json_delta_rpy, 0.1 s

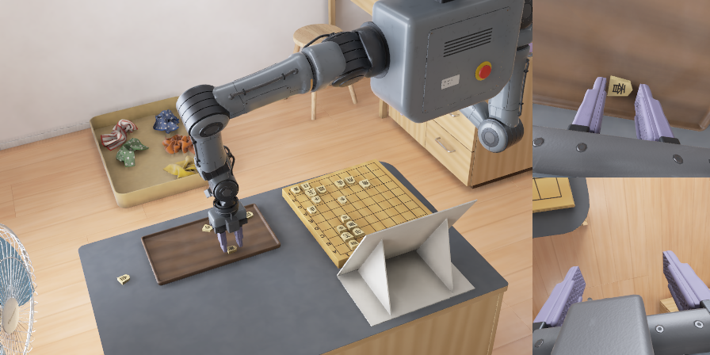R 376 -168 194, 25 21 -95, 97 -3 25, 94. L 207 507 32, 0 -1 -100, -6 -100 1, 36. Base. Camera -1150 994 1305, 74 -33 -59, -45 -89 -7

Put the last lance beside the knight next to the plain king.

{"left": {"position": {"x": 0.1, "y": -0.3, "z": -3.4}, "rotation": {"roll": 0.2, "pitch": -0.1, "yaw": 0.2}}}
